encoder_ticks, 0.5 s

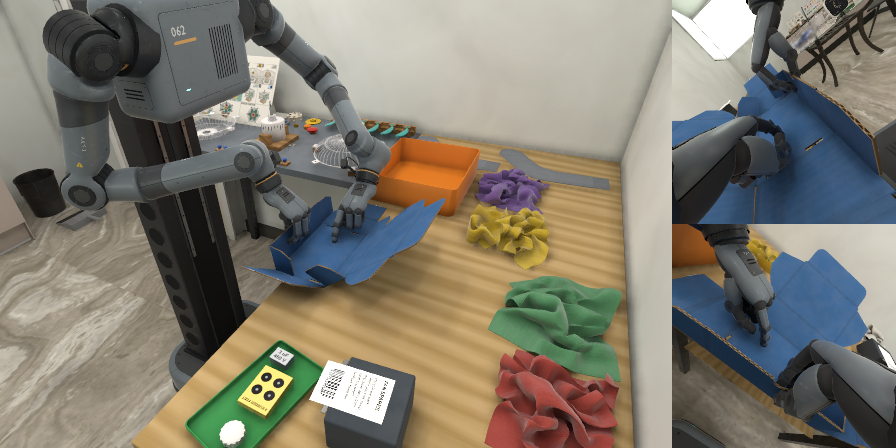R joints -23 13 -39 125 160 74 -146, 306 -6 49, -11 0 -99, 99 1 -11, 0, tips 16 38 123, 24 52 123, 6 53 124, -13 52 121. L joints 11 52 -47 106 86 -46 -65, 395 122 2, 0 -16 -99, -4 99 -16, 0, tips 35 -77 95, 29 -109 121, 6 -40 65, -13 -38 59. Torso joints 771. Base. Camera 828 -689 639, -42 72 -55, 88 48 -4
1789,2193,1599,3472,3863,2892,387,0,16,38,123,24,52,123,6,53,124,-13,52,121,2177,2635,1510,3250,3025,1523,1314,0,35,-77,95,29,-109,121,6,-40,65,-13,-38,59,771,0,0,2048

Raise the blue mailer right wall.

1797,2196,1618,3468,3883,2893,379,0,22,70,107,22,37,116,6,42,119,-12,45,117,2159,2747,1568,3380,3029,1491,1400,0,35,-77,95,29,-107,121,6,-40,64,-13,-37,59,771,0,0,2048
